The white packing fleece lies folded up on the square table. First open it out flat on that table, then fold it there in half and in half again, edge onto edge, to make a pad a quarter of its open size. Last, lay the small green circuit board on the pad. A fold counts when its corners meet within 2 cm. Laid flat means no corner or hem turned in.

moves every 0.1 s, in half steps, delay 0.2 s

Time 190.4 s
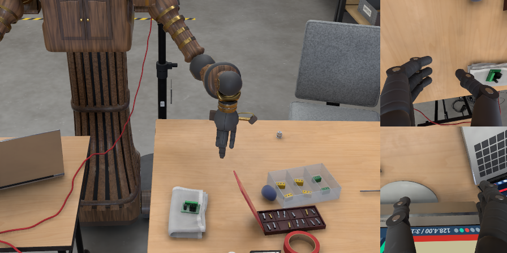C534 R306743549500600500600500507126t500425645i523574647m500574647r477574647e320702632 L535742582498600493482493402044t500532645i523470646m500470646r477470646e518712665

hold
hold
hold
hold
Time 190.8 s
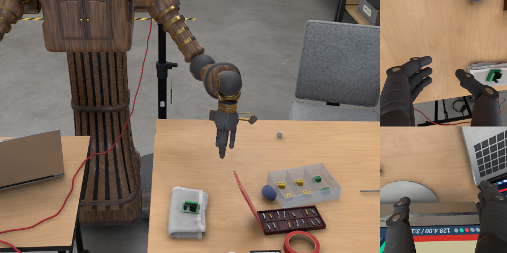C534 R306743549500600500600500507126t500425645i523574647m500574647r477574647e320702632 L535742582498600493482493402044t500532645i523470646m500470646r477470646e518712665

hold
hold
hold
hold
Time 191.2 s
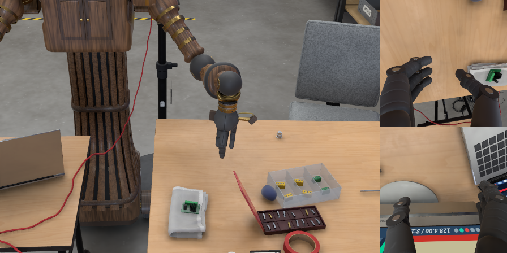C534 R306743549500600500600500507126t500425645i523574647m500574647r477574647e320702632 L535742582498600493482493402044t500532645i523470646m500470646r477470646e518712665

done
